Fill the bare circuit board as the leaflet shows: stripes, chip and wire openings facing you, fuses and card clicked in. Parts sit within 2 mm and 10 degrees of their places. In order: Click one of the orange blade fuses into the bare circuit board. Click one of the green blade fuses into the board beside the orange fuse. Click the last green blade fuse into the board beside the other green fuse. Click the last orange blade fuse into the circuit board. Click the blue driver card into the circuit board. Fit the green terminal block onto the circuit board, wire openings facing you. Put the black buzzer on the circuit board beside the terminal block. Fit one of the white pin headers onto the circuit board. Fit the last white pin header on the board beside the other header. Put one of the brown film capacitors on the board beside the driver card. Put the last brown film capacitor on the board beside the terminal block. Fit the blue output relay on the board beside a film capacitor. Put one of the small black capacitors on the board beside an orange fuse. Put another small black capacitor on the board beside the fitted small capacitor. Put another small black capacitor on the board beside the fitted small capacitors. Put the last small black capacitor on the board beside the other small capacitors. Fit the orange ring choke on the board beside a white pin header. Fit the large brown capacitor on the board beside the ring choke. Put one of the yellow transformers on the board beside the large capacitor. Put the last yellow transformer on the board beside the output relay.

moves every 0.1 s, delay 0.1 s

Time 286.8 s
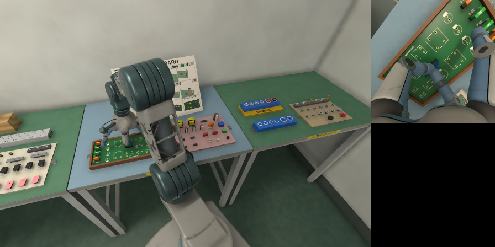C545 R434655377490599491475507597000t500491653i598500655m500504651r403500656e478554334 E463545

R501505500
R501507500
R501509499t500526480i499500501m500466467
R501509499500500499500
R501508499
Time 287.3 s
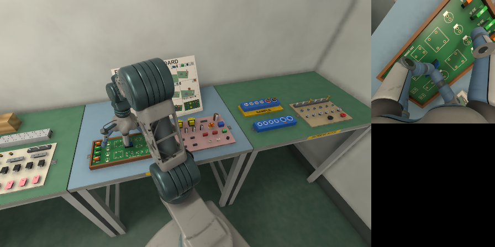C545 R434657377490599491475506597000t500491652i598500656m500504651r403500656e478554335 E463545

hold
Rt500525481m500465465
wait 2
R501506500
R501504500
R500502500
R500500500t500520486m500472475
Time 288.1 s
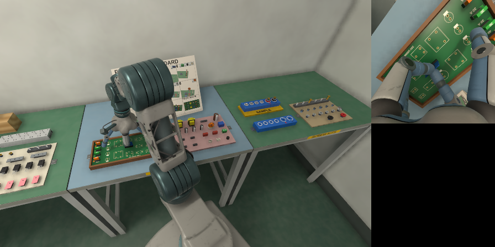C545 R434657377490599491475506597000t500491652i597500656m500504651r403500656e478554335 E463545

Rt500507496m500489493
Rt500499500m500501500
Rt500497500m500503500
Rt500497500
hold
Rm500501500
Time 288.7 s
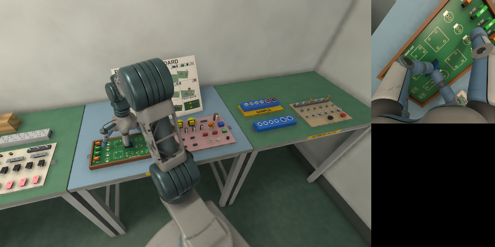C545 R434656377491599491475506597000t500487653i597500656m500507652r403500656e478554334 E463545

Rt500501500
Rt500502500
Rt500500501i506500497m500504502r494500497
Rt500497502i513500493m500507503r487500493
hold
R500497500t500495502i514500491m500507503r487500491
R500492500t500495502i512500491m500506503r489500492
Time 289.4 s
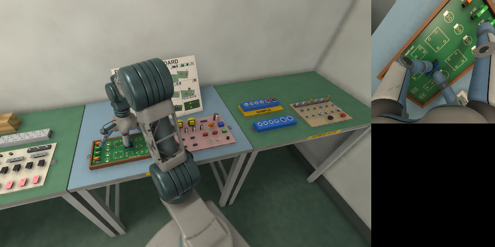C545 R434657377491599491475507597009t500485655i608500650m500514654r392500650e478554334 E463545

R504486501t500495502i512500491m500506502r488500491
R511481502i509500493m500504502r490500492
R523481505501500501500t500501500i506500495m500497499
R536486508t500512494i499500500m500481490r501500500
R546492509501500500500t500504498i501500499m500493497r498500498
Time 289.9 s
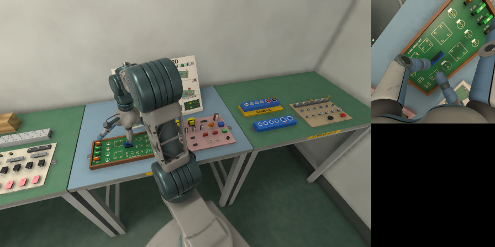C545 R441648378490599492474505597018t500481657i623500640m500518656r378500640e483553331 E463545

R551495510501501500500t500514493i498500502m500480488r502500502
R552497510501501501500t500498501i502500498m500503502r498500498
R553499511501500501500t500508496i496500503m500489493r504500503
R553500511501500500500t500492504i502500498m500511506r498500498
R553500511501500500500t500497502i499500501m500503503r501500501
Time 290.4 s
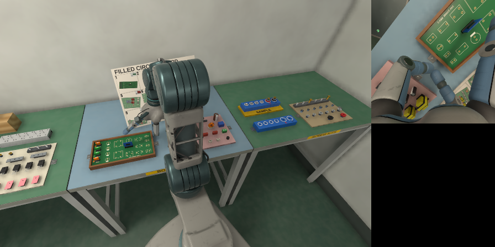C545 R468647384488599494475503597000t500490652i621500641m500505650r379500641e497551327 E463545

R553500511501500500500t500491505i504500497m500512507r497500497
R553500511502500500500t500502500i499500500m500498500r501500500
R552500511t500498502i502500498m500507503r498500498
R552500511501501500500t500499501
R552500511501501500500
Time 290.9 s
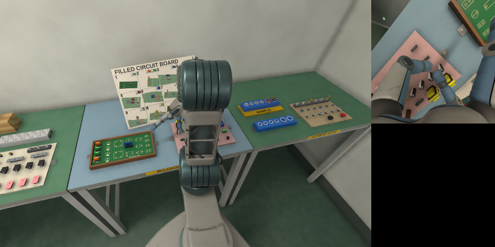C545 R496647390487599497475500597010t500484657i622500639m500513656r377500639e508550327 E463545

R553500511502500500500
R553500511502500500500
R552501511
R552501511501501500500
R552503511502501500500
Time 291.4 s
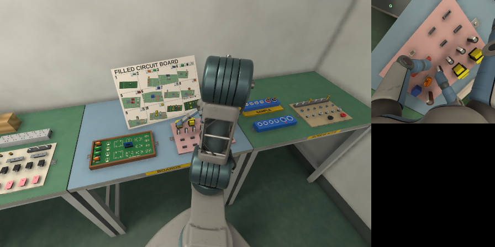C545 R524647396486599499475498597016t500482657i624500638m500517657r376500638e520551332 E463545

R550506510
R545510509501500501500
R534515507501500501500
R521519504
R509518502
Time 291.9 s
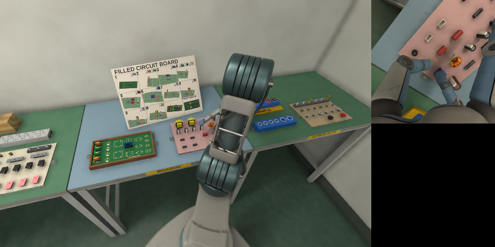C545 R546652400484599501476495597016t500482657i624500638m500518657r376500638e533554340 E463545

R502513501501500499500
R500507500
hold
hold
hold
R499505500
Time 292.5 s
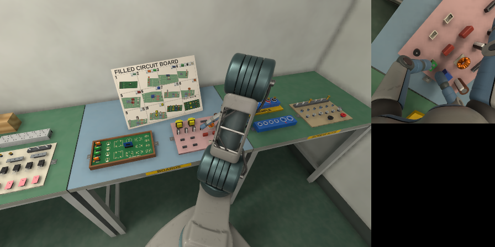C545 R548657401485599502476495597016t500482657i624500638m500518657r376500638e535555342 E463545

R499509500
R500510500
R500509499
R500507499
R500503500
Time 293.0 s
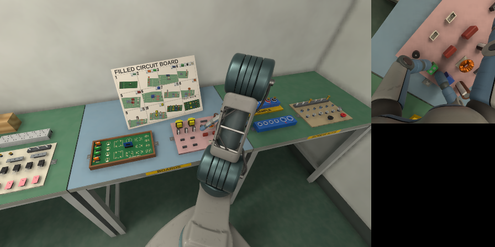C545 R548661400485599502476495597016t500482657i624500638m500518657r376500638e536556344 E463545

hold
R500500500t500505500m500496500
hold
R500500500t500505500m500496500
Rt500501499m500499499
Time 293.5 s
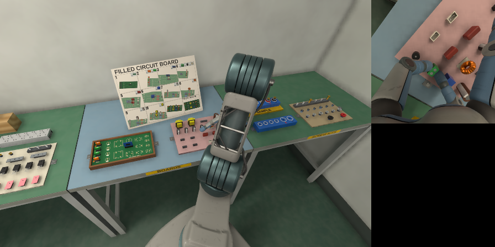C545 R548662400485599502476495597011t500486658i624500638m500516658r376500638e536556345 E463545

Rt500504498i498500502m500494497r502500502
Rt500506497i493500506m500490495r507500506
R500499500
R500495500t500506497i493500505r507500505
R499489500i493500505r507500505
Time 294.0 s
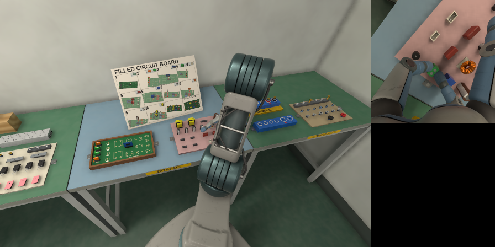C545 R548661400485599502476495597009t500487657i618500643m500514657r382500643e536556344 E463545

R497481499i493500505r507500505
R492475497i493500505r507500505
R480473493i493500505r507500505
R468475489i493500505r507500504
R459481486i493500504r507500504
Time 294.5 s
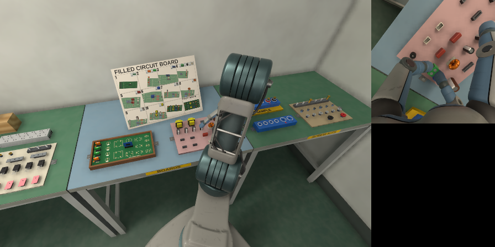C545 R542650398485599502476494597008t500487657i609500650m500514657r391500650e532553338 E463545

R454488485i493500504r508500504
R451494484
R451498484i495500502r506500503
R451499484
R451500484i497500501
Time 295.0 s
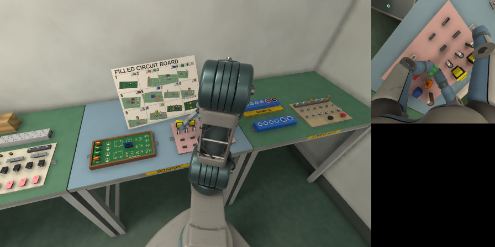C545 R517645390486599502476494597008t500487657i600500655m500514657r401500655e518550326 E463545

R451500484
R451500484
R451500484e487500486
R451500484
R452500484
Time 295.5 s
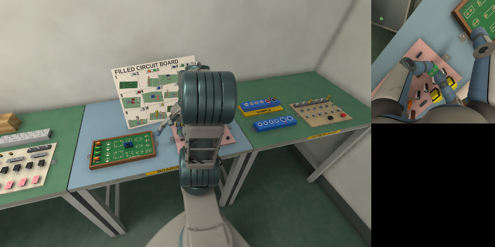C545 R491646382486599502476495597008t500487657i598500655m500514657r402500655e509550317 E463545

R451501484
R451504484
R453507484
R458513486500501501500
R466518488
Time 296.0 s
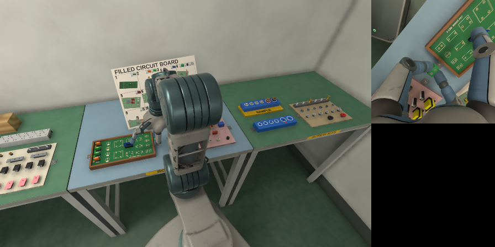C545 R465648373486599502476495597008t500487657i598500655m500514657r402500655e501550313 E463545

R479521493
R490521497
R497516499
R499510500
R500504500
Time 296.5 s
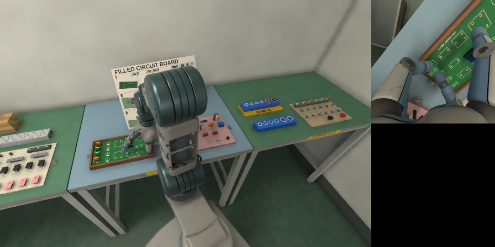C545 R457658371485599502477495597008t500487657i598500655m500514657r402500655e494550318 E463545

hold
hold
R500500500
R500501500
R500502500
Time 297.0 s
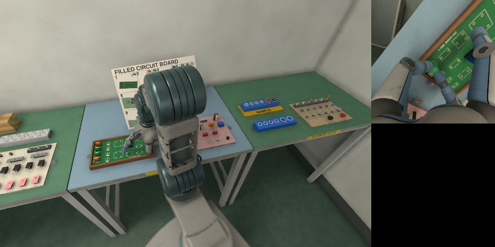C545 R457658371485599502477495597008t500487657i598500655m500514657r402500655e494550319 E463545

R501503500
R501503499
R500503499
R500503500
hold
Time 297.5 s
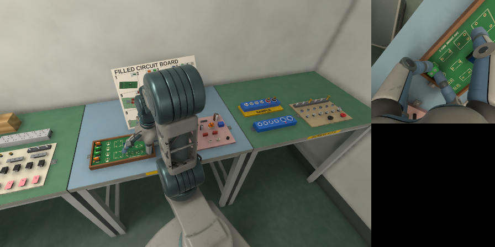C545 R457660370485599502477495597008t500487657i598500655m500514657r402500655e494550320 E463545

hold
R500500500
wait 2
Rt500503499m500495498
Rt500501500m500501500
Rt500498500m500502500
Rt500498500m500502500
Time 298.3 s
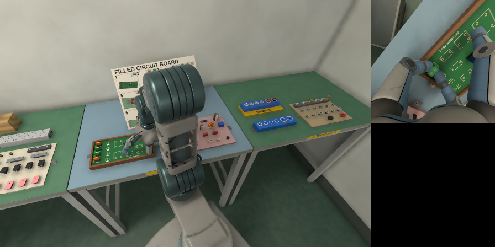C545 R457660370485599502477495597010t500486658i598500655m500516658r402500655e493550320 E463545

hold
Rt500499500
R500497500
R500492500t500499500
R503484501500498500500t500498500i510500495r490500495
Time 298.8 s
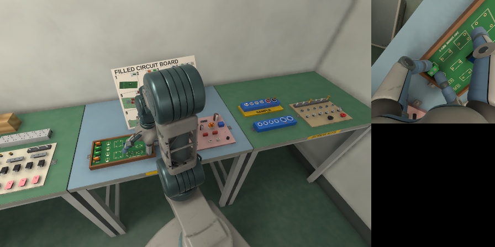C545 R457659370485599502477495597013t500484658i598500655m500517657r402500655e494550320 E463545

R508477502500496499500i518500490r482500490
R519476504500494499500t500497500i518500489m500502500r482500489
R533479507500491499500i514500490r486500490
R546485510500489498500i508500493r490500492
R552491511500488498500i506500495r492500493
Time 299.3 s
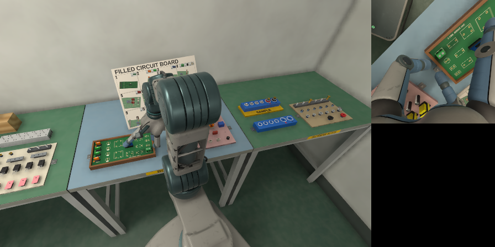C545 R468649373486599501466494594018t500481658i618500644m500518657r383500644e500550314 E463545

R553495511500487498500i505500495
R554498512500487497500
R555500512500487497500
R555501511500488497500
R555500512500488498500
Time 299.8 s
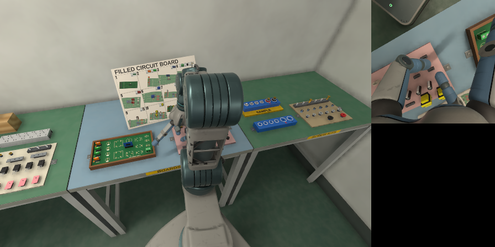C545 R497647379490599498445496583019t500481658i623500639m500519657r376500638e511550315 E463545

R554500512500487498500
R554500511501487497500
R554500511501488497500
R554501511501488497500
R555504512501488497500
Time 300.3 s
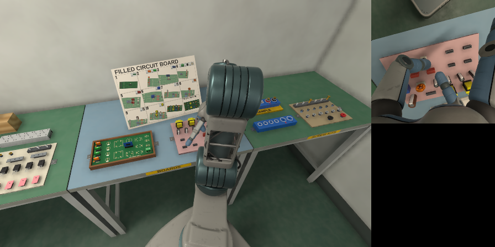C545 R526647385494600497427497568019t500481658i624500639m500519657r376500638e521550322 E463545

R551508511501488498500
R545513510501489498500
R534518507500491498500
R519521504500494498500
R508519502501496498500
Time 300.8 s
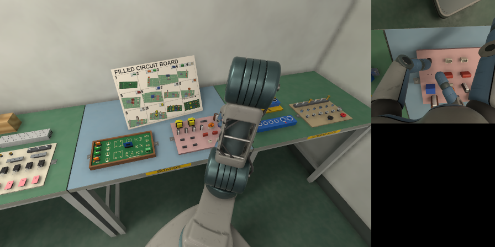C545 R549653389497600496415499553019t500481658i624500639m500519657r376500638e533551331 E463545

R502514501
R500508500
hold
hold
hold
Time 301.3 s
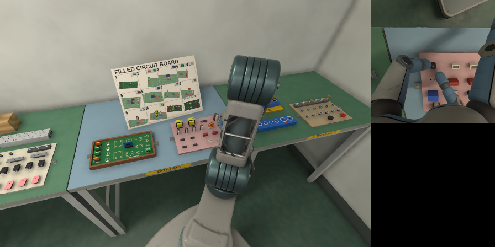C545 R550659390498600497414500551019t500481658i624500639m500519657r376500638e534552335 E463545

hold
R500503500
R500506500
R500508500
R500507500
R500504500
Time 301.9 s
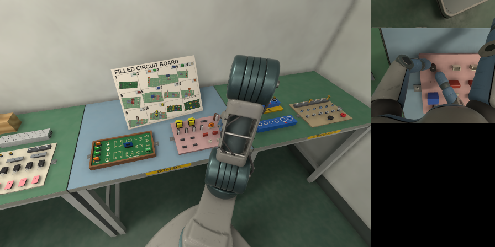C545 R550661390498600497414500551019t500481658i624500639m500519657r376500638e535553336 E463545

R500502500
hold
hold
Rt500505500m500495500
hold
Rt500505500m500495500
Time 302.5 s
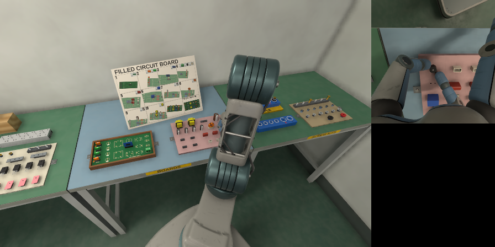C545 R550662390498600497414500551017t500482658i624500639m500518657r376500638e535553337 E463545

Rt500503500
Rt500503498m500495497r501500501
Rt500504497i496500503m500493496r505500504
R500499500t500505497i494500505m500492496r506500505
R500494500i493500506r507500505
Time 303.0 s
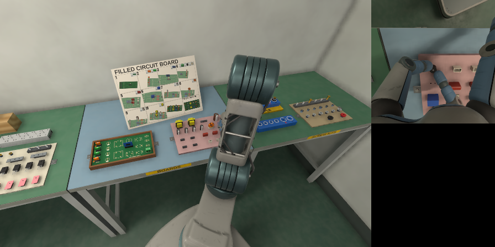C545 R550662390498600497414500551010t500485657i622500640m500515657r379500640e535553337 E463545

R499488500i493500505r506500505
R494481499i493500505r505500504
R486476498i494500505r504500503
R472476497i493500505r506500504
R459480496
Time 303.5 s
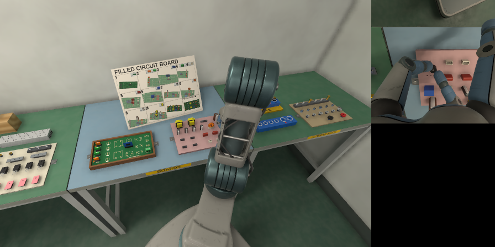C545 R546653389499600498414500551010t500486657i612500648m500515657r387500646e532551332 E463545

R450486494i499500500r505500503
R446492493i500500499r504500503
R445497493i499500500
R445499493
R444500494
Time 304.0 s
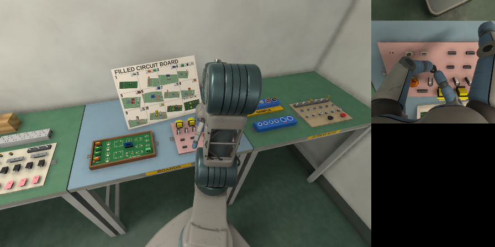C545 R519648386499600498414500551010t500486657i608500650m500515657r393500651e521550324 E463545

R444500494
R444500494
R445500493
R444500493
R444500494
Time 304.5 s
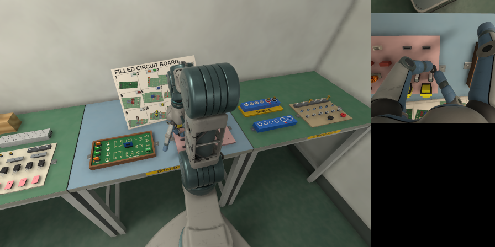C545 R489648383499600497414500551010t500486657i608500650m500515657r393500651e510550323 E463545

R445502494
R446505494
R450509494500500501500
R457513495
R472517496
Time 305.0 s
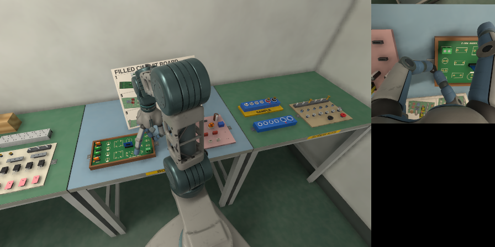C545 R461651379499600497414500551010t500486657i608500650m500515657r393500651e496550327 E463545

R484520498
R494516499
R499510500
R501505500
hold
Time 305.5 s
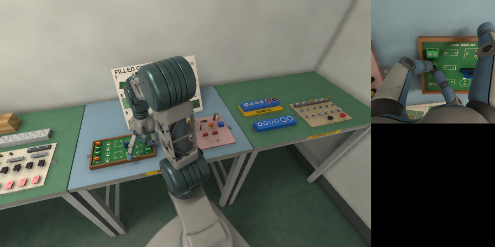C545 R455658379498600497414500551010t500486657i607500650m500515657r393500651e490552331 E463545

R500500500
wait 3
R500501499
R501502499500500501500
R501503500
R500503501
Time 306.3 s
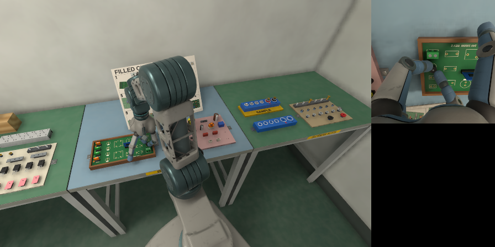C545 R455659378497600497414499551010t500486657i607500650m500515657r393500651e490552332 E463545

R500504501
R500503500
hold
hold
Rt500503499m500494497
Rt500501500m500498499
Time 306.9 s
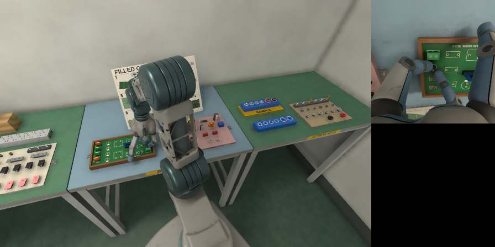C545 R455661378497600497414499551010t500486657i607500650m500515657r393500651e489552332 E463545

Rt500499500m500501500
Rt500497500m500504500
hold
hold
R500499500t500499500i507500495r492500495
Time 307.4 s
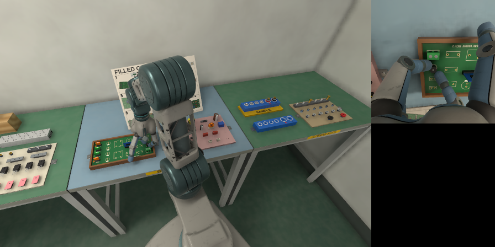C545 R455661378497600497414499551015t500483657i607500650m500518657r393500651e489552332 E463545

R500494500t500499500i510500493r488500491
R501488500i511500493r487500491
R506481501500503500500i508500495r490500492
R514477501500506500500i508500493m500499500r493500494
R528479503500509500500t500504499i503500497m500495498r498500498
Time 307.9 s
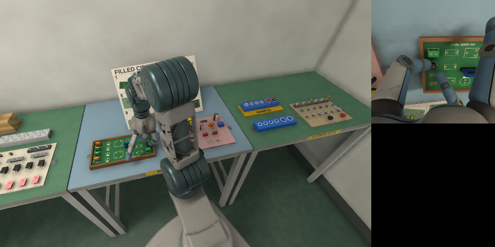C545 R456656379497600497415499552018t500482658i619500643m500519657r380500642e492551330 E463545

R541484504499511500500t500502500i504500496m500497500r498500498
R550490505499513500500t500503499i500500499m500496499r500500499
R554494505499514500500t500499501i502500498m500501501r498500499
R555497505499514500500t500500501i501500499m500501501
R555499506499514500500m500501501
